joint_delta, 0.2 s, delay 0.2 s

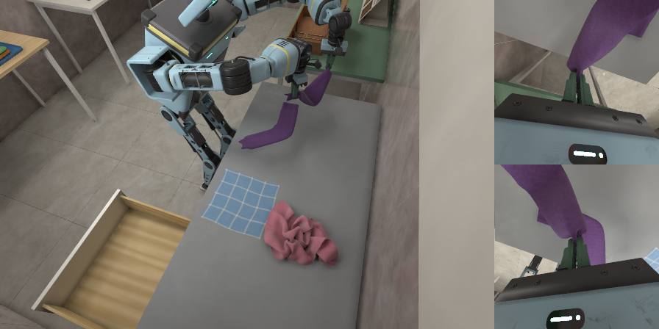R joints 128 0 -103 77 107 -82 26, 494 58 1003, 0 0 -100, 74 -67 0, 4. L joints 133 44 -114 83 105 -83 -41, 568 312 1002, -1 1 -100, -97 -25 1, 4. Torso joints 435. Base. Camera 773 -843 1792, -30 49 -82, 88 47 -4

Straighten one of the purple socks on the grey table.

R500499500500500500500499 L500501500500500500500499 B500500500
